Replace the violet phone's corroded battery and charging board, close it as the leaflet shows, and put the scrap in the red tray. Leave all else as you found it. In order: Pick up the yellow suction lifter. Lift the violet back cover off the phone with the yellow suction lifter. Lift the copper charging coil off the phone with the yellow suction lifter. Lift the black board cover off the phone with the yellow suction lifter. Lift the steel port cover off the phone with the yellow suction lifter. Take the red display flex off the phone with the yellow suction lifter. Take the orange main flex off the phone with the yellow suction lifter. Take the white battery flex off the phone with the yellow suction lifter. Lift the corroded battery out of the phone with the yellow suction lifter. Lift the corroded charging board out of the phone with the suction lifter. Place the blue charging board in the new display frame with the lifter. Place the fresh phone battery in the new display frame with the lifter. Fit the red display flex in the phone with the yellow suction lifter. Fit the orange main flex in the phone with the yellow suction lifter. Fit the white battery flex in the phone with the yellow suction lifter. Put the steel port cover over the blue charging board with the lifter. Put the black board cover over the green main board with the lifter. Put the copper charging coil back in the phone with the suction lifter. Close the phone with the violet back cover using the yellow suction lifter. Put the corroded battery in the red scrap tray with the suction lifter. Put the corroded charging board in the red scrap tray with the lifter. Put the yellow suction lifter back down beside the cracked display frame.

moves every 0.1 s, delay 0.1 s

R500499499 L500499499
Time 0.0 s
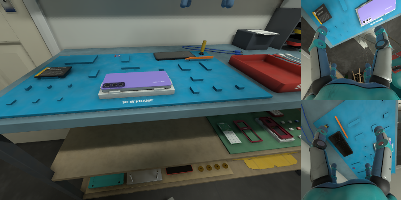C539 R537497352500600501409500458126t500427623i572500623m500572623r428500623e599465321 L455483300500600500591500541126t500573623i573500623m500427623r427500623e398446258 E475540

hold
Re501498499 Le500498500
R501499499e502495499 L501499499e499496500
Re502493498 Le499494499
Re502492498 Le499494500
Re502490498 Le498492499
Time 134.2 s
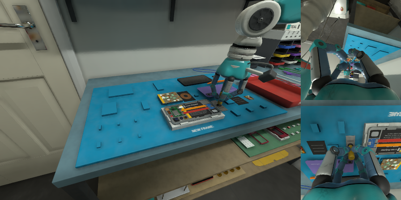C535 R560552331496600497413498550007t500490622i511500622m500511623r490500622e623473304 L441524275540591512411536526006t500500623i519500591m500481591r481500591e368478217 E473535

R500495500
R500492500t500520487i471499479m499471479r529499478
R500489499t500516490i476499485m499477485r524499484
R500488499r524499484
Ri476499484m499476484r524499484
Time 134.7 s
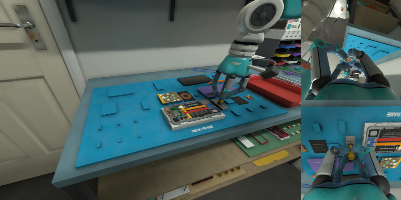C535 R560550331496600497413499550008t500490622i511500623m500511623r490500622e623471304 L441524275540591512411536526006t500500623i519500591m500481591r481500591e368478217 E473535

R501496500m499476484r524499483
hold
hold
R499491499
R497485498
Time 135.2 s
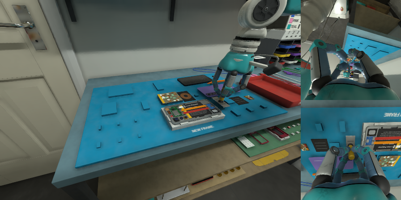C535 R560548331496600496413499550008t500490622i511500623m500511623r490500622e623470304 L441524275540591512411536526006t500500623i519500591m500481591r481500591e368478217 E473535

R495487496
R492493494
R484496489500499501500
R478497485
R478498485500499500500
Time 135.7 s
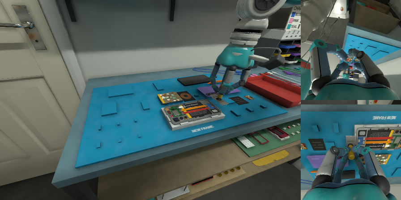C535 R554544327496600497413498549008t500490622i511500623m500511623r490500622e622470305 L441524275540591512411536526006t500500623i519500591m500481591r481500591e368478217 E473535

R483498488
R491498494
hold
hold
Ri476499483m499477484r524499483
R500499499
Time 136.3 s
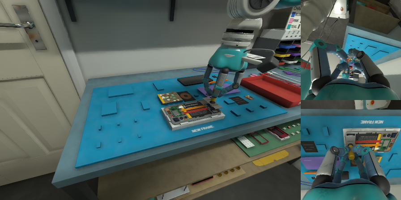C535 R548543324496600496413498548008t500490622i511500623m500511623r490500622e618474308 L441524275540591512411536526006t500500623i519500591m500481591r481500591e368478217 E473535

R500503499
R500507499i476499484m499477485r524499483e497501502
R500507499500499500500e498500502
R500505499e499502501
R500504499e500504500
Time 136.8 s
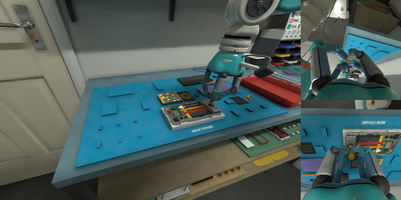C535 R548547324496600496412498548008t500490622i511500623m500511623r490500622e618474309 L441524275540591512411536526006t500500623i519500591m500481591r481500591e368478217 E473535

R500503499i476499484m499477485r524499483
Rt500518488i475499482m499475483r526499481
Rt500520487i472499479m499473480r528499478
Rt500522485i469499476m499470477r531499475
Rt500523484i468499475m499469476r532499474
R501503499501500501500i468499475m499469476r532499474
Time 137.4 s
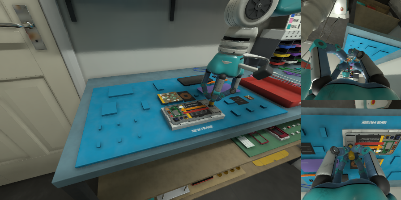C535 R548547324496600497412498548007t500490622i511500623m500511623r490500622e618475309 L441524275540591512411536526006t500500623i519500591m500481591r481500591e368478217 E473535

R502504497506500502500i468499475m499469476r532499474
R502504494512501503500i468499475m499469476r532499474
R503505493514501504500i468499474m499469475r532499474
R503506492514500505500i469499475m499469476r532499474
R503506492514500505500i469499475m499469476r532499474
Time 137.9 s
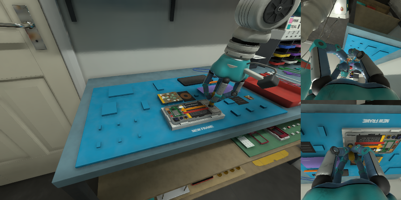C535 R548547323493599510413489547007t500490622i510500622m500511623r490500622e621474306 L441524275540591512411536526006t500500623i519500591m500481591r481500591e368478217 E473535

R503506492512500504500t500522485m500468474r531500475
R502503494507500502500
R502499497
R501501498
hold
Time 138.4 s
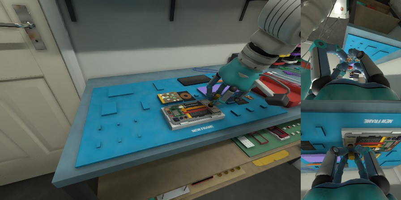C535 R549547321486594530413474543007t500490622i510500622m500511623r490500622e624473303 L441524275540591512411536526006t500500623i519500591m500481591r481500591e368478217 E473535

R501500499
R502497500
R507492503498500500500
R514489507496500499500
R527492513493500498500
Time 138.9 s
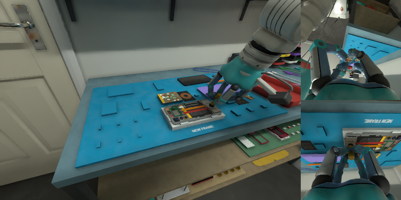C535 R550546321486595529413474543007t500490622i510500622m500511623r490500622e625471302 L441524275540591512411536526006t500500623i519500591m500481591r481500591e368478217 E473535

R537496519490500498500
R541497523488500498500
R541497523488500497500
R540499523489500497500
R538501521489500498500
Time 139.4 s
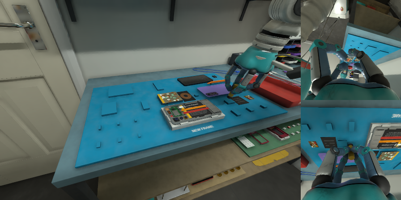C535 R569544331490599510413487547007t500490622i510500622m500511623r490500622e629457294 L441524275540591512411536526006t500500623i519500591m500481591r481500591e368478217 E473535

R530505516491500498500
R519508510494500498500
R509506504
R503501501499500499500
Rt500523484m500469476
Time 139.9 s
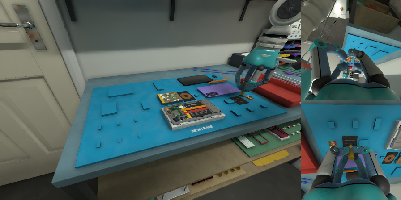C535 R583547339493600496413496548007t500490622i510500622m500511623r490500622e629458295 L441524275540591512411536526006t500500623i519500591m500481591r481500591e368478217 E473535

hold
R500499499
R499504499501500499500
R499510499
R499510499500500499500
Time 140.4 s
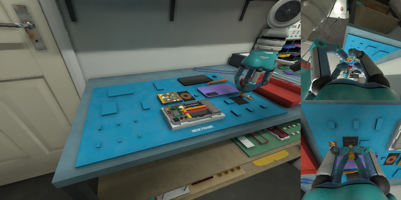C535 R583549339495600497413497549007t500490622i510500622m500511623r490500622e629459295 L441524275540591512411536526006t500500623i519500591m500481591r481500591e368478217 E473535

R500507499
R500504499
R500503499
hold
R501503499500500500500
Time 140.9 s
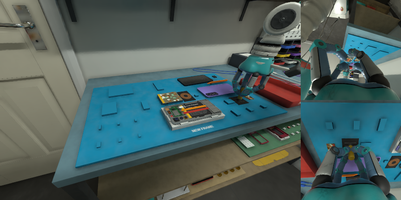C535 R582552339496600497413498549007t500490622i510500622m500511623r490500622e629462297 L441524275540591512411536526006t500500623i519500591m500481591r481500591e368478217 E473535

R501501499
R501498499
R501496499
R500493500
R500489500
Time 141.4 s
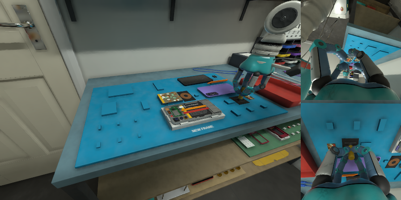C535 R583551339496600497413498549007t500490622i510500622m500511623r490500622e629461296 L441524275540591512411536526006t500500623i519500591m500481591r481500591e368478217 E473535

R500488499
R500491499t500523483i468499474r531499476
hold
hold
hold
R498491499
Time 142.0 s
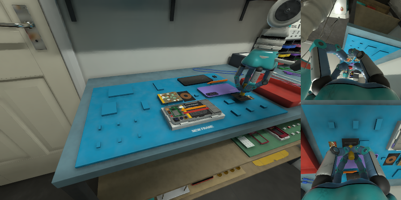C535 R582548339496600497413498549007t500490622i510500622m500511623r490500622e629459295 L441524275540591512411536526006t500500623i519500591m500481591r481500591e368478217 E473535

R495484498
R492487497
R487493495
R474497491
R462498487i468499474r531499475
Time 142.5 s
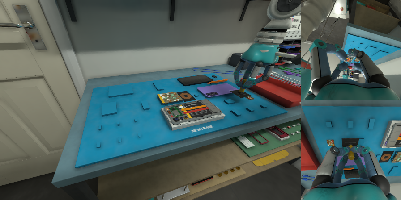C535 R579543337496600497413498549007t500490622i510500622m500511623r490500622e629458295 L441524275540591512411536526006t500500623i519500591m500481591r481500591e368478217 E473535

R455498484
R453498483i468499474r531499475e483520522
R452498483i468499474r531499475
R451498483500499500500i468499474r531499475
R452499483i468499474r531499475
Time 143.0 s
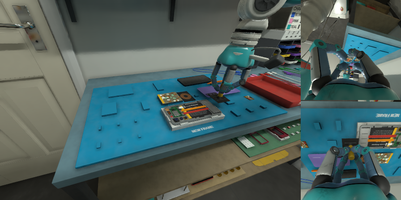C535 R554544329495600497413498549007t500490622i510500622m500511623r490500622e621469306 L441525275540591512411536526006t500500623i519500591m500481591r481500591e368478217 E473535

R452498483i468499474r531499475
R452498483501500500500i468499474r531499475
R454498483i468499474r531499475
R462498486i468499474r531499475
R473498490i468499474r531499475
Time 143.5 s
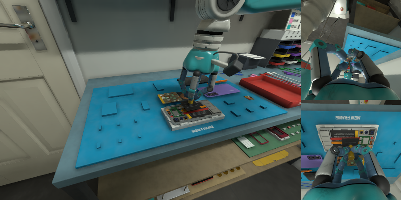C535 R528544320496600497412498548007t500490622i510500622m500511623r490500622e602483319 L441525275540591512411536526006t500500623i519500591m500481591r481500591e368478217 E473535

R483498493i468499474r531499475
R490499496i468499474r531498475
R496499498i468498474r531498475
Ri468498474m500469477r531498475
Ri468498474r531498475
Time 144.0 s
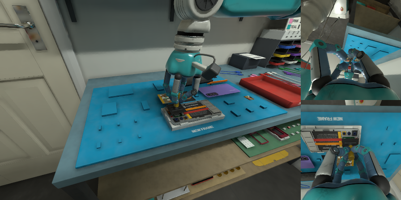C535 R518544317496600497412498548007t500490622i510500622m500511623r490500622e593487322 L441525275540591512411536526006t500500623i519500591m500481591r481500591e368478217 E473535

Ri468498474r531498475
Ri468498474r531498475
R500502499i468498474r531498475
R500507499i468498474r531498475
R500507499i468498474r531498475
R500504499i468498474r531498475
